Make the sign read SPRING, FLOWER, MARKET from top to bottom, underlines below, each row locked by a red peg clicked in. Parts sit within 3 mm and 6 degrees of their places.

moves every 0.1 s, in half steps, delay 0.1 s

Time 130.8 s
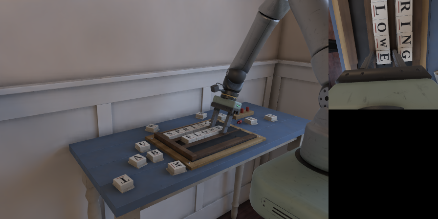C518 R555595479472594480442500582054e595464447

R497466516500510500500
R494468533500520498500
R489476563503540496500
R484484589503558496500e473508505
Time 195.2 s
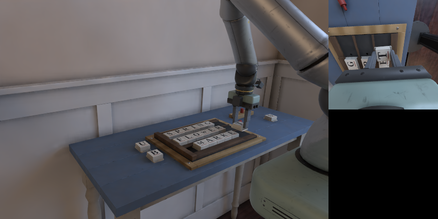C518 R576589475500600500559500419039e542469417

R500528502
R500520500500500500500
R500512500
hold
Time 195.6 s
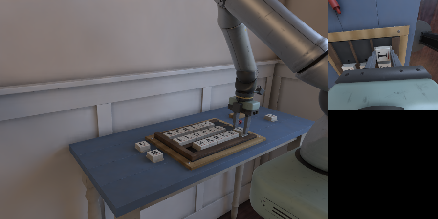C518 R577595475500600500558500418039e541473422

hold
R487502492
R473502481
R459502470
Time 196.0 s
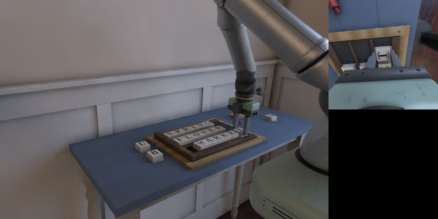C518 R576595475500600500557500418039e541473421

R453502467
R457502470
R468502476
R482502487
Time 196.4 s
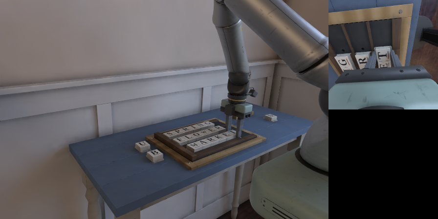C518 R567595469500600500558500418039e538471414

R493502495500500500515
Re494504497
hold
hold
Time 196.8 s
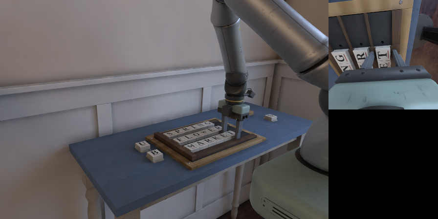C518 R565595467500600500557500418054e537471411

hold
hold
R500488500
R502474502
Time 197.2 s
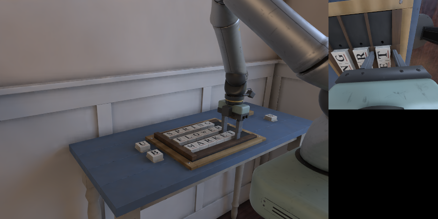C518 R565595467500600500557500418054e537471411

R507468516
R516468535500500500496
R528476562
R540482584500500500497e508522558
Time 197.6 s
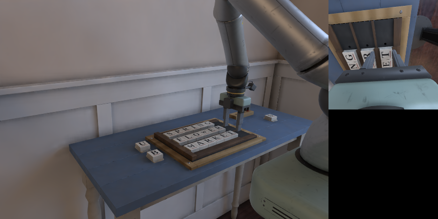C518 R567588472500600500557500418050e539468411

R545488599e511532573
R549490604500500500497e519534578
R548492606e522538581
R548496606502500500497e527540580
